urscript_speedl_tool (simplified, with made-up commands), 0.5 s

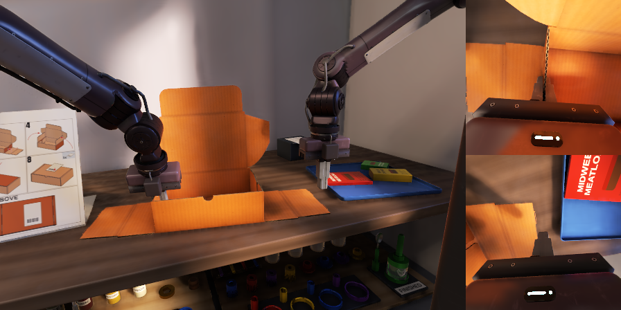R 218 251 613, 0 100 0, 99 0 10, 0. L -188 276 566, -3 95 30, 99 0 11, 3. Base. Camera 293, -1 26 97, 100 5 0

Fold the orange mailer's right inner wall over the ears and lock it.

right: speedl(in_tool([0.000, -0.010, 0.061, 0.00, 0.00, 0.00]), a=5)
right: rq_move(255)
left: speedl(in_tool([0.001, 0.000, -0.002, -0.10, 0.01, -0.03]), a=5)
left: rq_move(255)
set_base([0.000, 0.000, 0.000])
